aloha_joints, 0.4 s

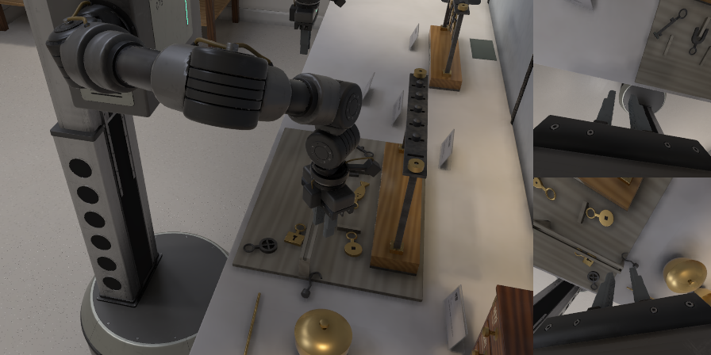R joints 107 34 -126 103 -60 10 -63, 521 -274 903, -1 4 -100, 65 -76 -4, 27. L joints 125 50 -127 139 -68 8 -8, 375 329 982, 0 0 -100, -1 -100 0, 24. Torso joints 728. Base. Camera 578 -1038 1647, -17 75 -64, 97 23 1
[2.185, 0.881, -2.218, 2.419, -1.191, 0.139, -0.138, 0.22, 1.870, 0.593, -2.193, 1.803, -1.042, 0.166, -1.107, 0.25, 0.728, 0.000, 0.000, 0.000]

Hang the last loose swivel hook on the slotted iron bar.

[2.189, 0.883, -2.218, 2.418, -1.193, 0.143, -0.141, 0.22, 1.664, 0.671, -2.185, 1.737, -1.013, -0.014, -1.790, 0.25, 0.726, 0.000, 0.000, 0.000]
